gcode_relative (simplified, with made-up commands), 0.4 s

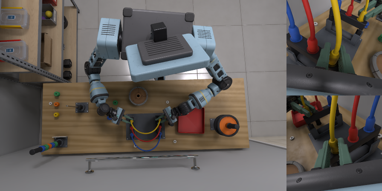R 480 -117 137, 30 87 -38, 95 -32 1, 17. L 466 77 134, 49 -77 -41, -85 -52 -3, 18. Base. Camera 427 -44 1441, -10 0 -99, -8 100 1

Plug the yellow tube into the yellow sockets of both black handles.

T1 G91 G1 X0.3 Y-0.5 Z17.8 A0.0 B0.0 C0.0 S0.3
T2 G91 G1 X0.0 Y0.0 Z17.2 A0.0 B0.0 C0.0 S0.0
